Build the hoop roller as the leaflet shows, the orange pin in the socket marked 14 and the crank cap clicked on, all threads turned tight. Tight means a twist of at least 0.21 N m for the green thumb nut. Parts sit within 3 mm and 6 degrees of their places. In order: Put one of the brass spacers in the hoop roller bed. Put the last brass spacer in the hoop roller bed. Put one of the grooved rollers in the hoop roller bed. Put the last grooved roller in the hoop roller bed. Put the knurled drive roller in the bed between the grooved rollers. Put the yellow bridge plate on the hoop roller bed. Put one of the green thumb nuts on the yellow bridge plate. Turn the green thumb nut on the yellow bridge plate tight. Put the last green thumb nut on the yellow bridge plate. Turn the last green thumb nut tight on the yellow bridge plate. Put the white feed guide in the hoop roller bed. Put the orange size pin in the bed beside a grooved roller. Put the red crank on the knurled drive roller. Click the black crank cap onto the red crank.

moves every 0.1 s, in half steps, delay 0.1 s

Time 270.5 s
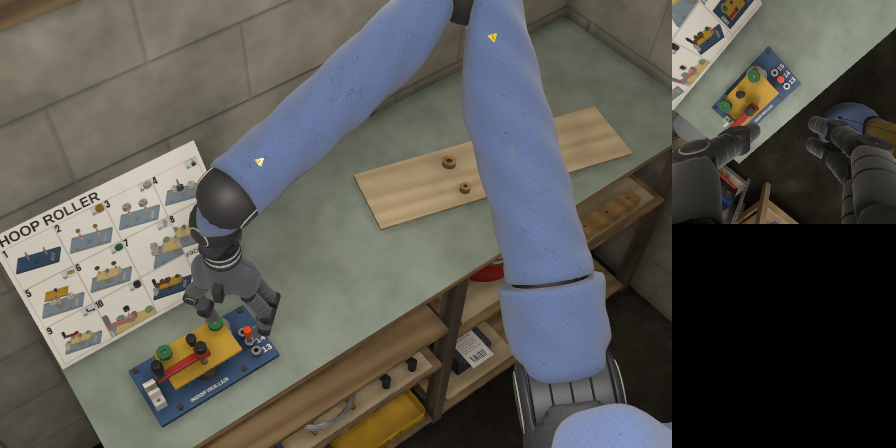C552 R456792432498600500598501480062t500457677i515541678m485541678e547655473

R523482494
R508492497
hold
R503498497
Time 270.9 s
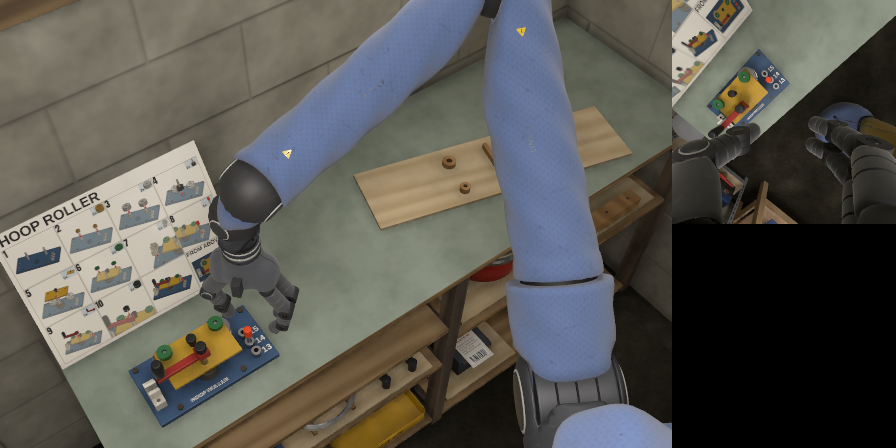C552 R462788431499600500598501480062t500457677i515541678m485541678e553653473

hold
hold
hold
hold
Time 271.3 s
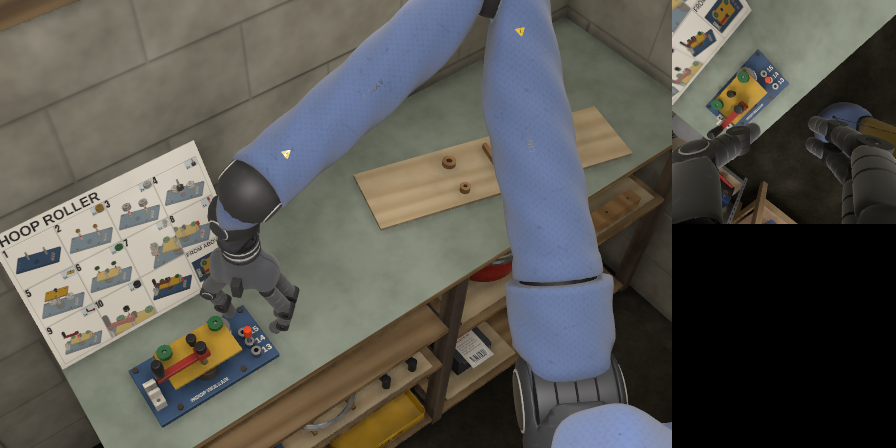C552 R462788431499600500598501480062t500457677i515541678m485541678e553653473

hold
hold
hold
hold
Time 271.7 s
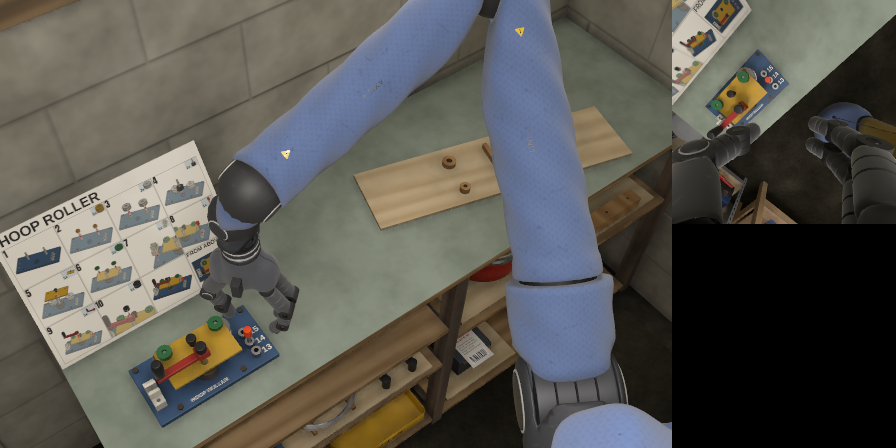C552 R462788431499600500598501480062t500457677i515541678m485541678e553653473

done
